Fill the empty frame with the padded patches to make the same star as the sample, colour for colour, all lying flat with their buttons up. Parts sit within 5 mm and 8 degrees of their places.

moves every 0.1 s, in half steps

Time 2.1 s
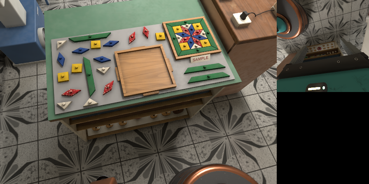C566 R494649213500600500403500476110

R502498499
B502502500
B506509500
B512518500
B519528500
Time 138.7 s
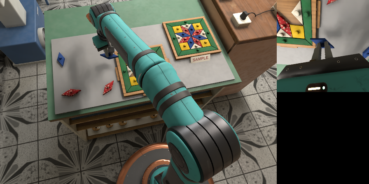C566 R479686386499600500415499448012

R662496458501512498500
R649510462501510498500
R628522468501510498500
R594526475
R562522482
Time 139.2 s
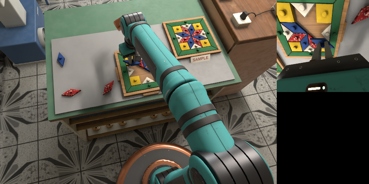C566 R505689379499600500411499454012

R535512489
hold
hold
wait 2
R498510499500502500500
R498524499
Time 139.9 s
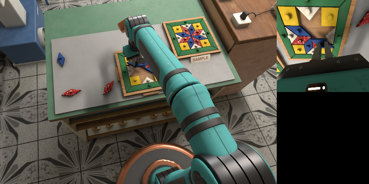C566 R508691379500600500411500454012

R498532499
R501532498
R501526498
R501520498
hold
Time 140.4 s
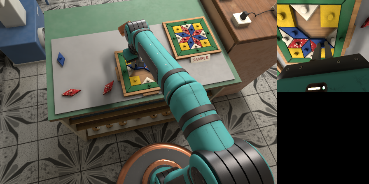C566 R508697379500600500411500454012

hold
hold
R501498498500500500512
hold
hold
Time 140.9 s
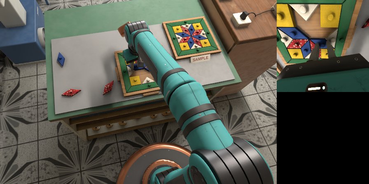C566 R508698379500600500411500454024

R501498498
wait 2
R501474498
R498454499500500500507
R477444501
R449454503
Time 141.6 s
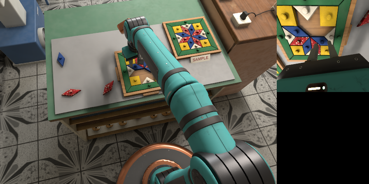C566 R507692379500600500411500454031

R408472509500498500500
R376486510500496500500
R354492512500494500500
R344496513499494502500
R341496512499494502500
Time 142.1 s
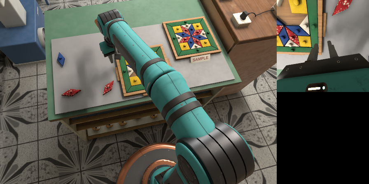C566 R481689382501600500412500452031

R340498513499494502500
R340498511502494501500
R341498513501494503500
R341498514501494503500
R341498513499494502500
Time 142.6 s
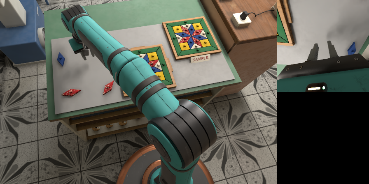C566 R449689385500600500414500448031

R342500514499494502500
R344502512
R359508513501496503500
R380514509502496501500
R412514508
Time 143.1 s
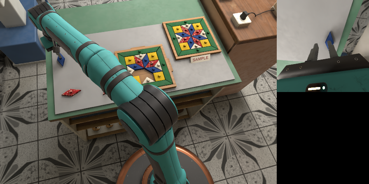C566 R420691387501600500416501445031

R442510505
R468504501499498502500
hold
hold
hold
hold
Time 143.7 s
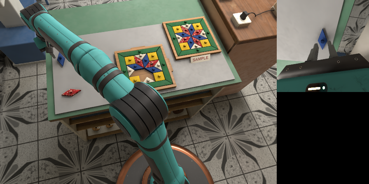C566 R414692387500600500417500444031

hold
R503496499
hold
R504496501
hold
R503496499
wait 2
R501514498
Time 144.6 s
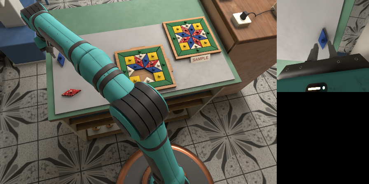C566 R414692388500600500417500444031

R501532498
R501540498
R503534499
R504518498
R503508499
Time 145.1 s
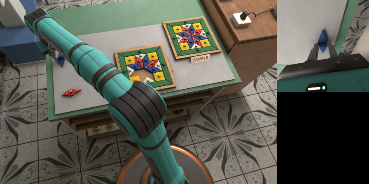C566 R414699388500600500417500444031

hold
hold
R501498498500500500469
hold
hold
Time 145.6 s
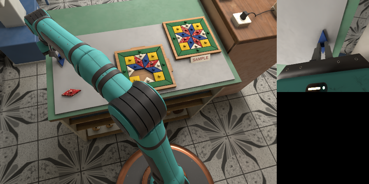C566 R414699388500600500417500444012

hold
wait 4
R503468499
R506440499
R519422496502502501500
R541426489502506501500
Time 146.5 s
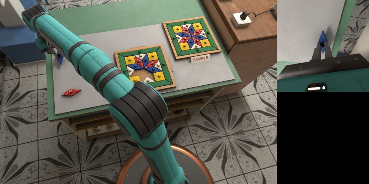C566 R415692388500600500417500445012

R580448481500512500500
R617466474500516500500
R645482469500520500500
R658488466500522500500
R660494464500522500500
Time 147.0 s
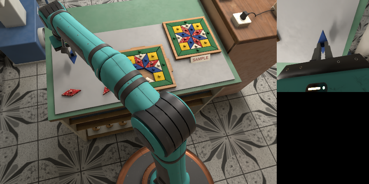C566 R436686383499600500411499454012

R661496464501522498500
R661498464501522498500
R660496466501522498500
R661496466499520497500
R660496465499520497500
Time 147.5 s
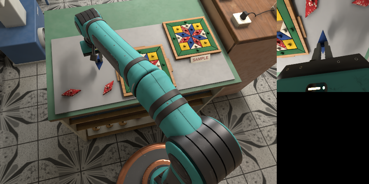C566 R468685376499600500405499468012

R659498465501522498500
R659498465501522498500
R661500465501522498500
R658504466500520498500
R641516470500520498500
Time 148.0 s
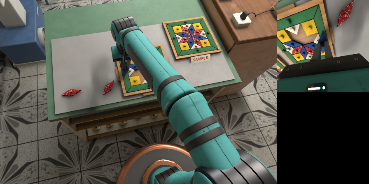C566 R500686370499600500401499483012

R620524474500516498500
R588526481500512498500
R558520487500508498500
R531510491
hold
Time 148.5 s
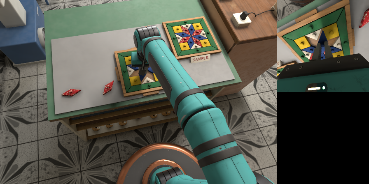C566 R517690366500600500400500492012

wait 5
R500498500
hold
hold
R500510500500502502500
R500524500
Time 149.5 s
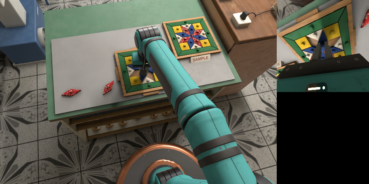C566 R518691366500600500400500492012

R500532500
R500534498
R500526498
R500520498
R500510498
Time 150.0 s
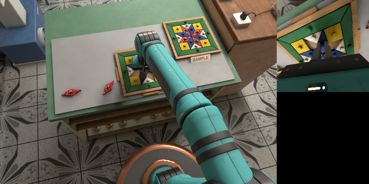C566 R518697366500600500400500493012

hold
hold
R500500498500500500512
hold
hold
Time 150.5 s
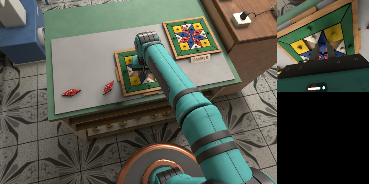C566 R518698366500600500400500493024

hold
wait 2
R502474498
R498454498500500500507
R479444490500494500500
R452454478500488500500
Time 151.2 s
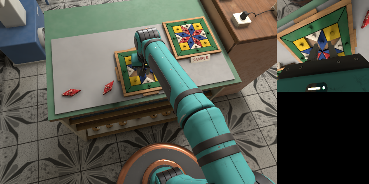C566 R516692365500600500400500491031

R411472465500472500500
R380484452500458500500
R358492443500448500500
R353500440500444500500
R364508443499450502500
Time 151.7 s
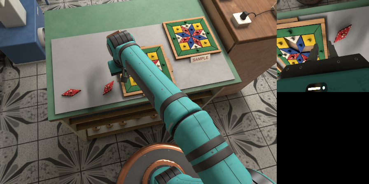C566 R492689356501600500407501462031

R382514450499456502500
R414514463499468502500
R441512475499478502500
R469506486499488502500
hold
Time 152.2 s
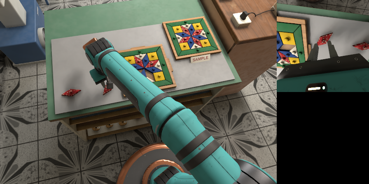C566 R477692350501600500416501445031

hold
hold
hold
R501516498
R503534499
R504542498
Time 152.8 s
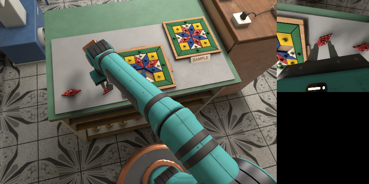C566 R477695350500600500417500445031

R503534499
R501520498
hold
hold
hold
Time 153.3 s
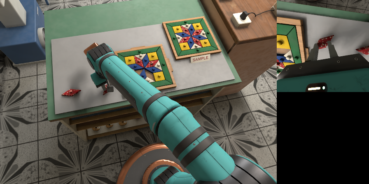C566 R477699350500600500417500445031

R502498497502500501469
hold
hold
hold
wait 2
R503468499
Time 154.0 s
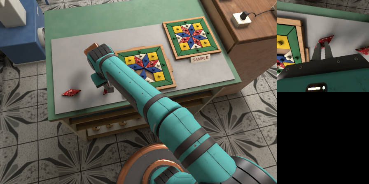C566 R477699350500600500417500445012

R504442501
R514424507500504500500
R531430518500510500500
R565450540500522500500
R597468560500534500500
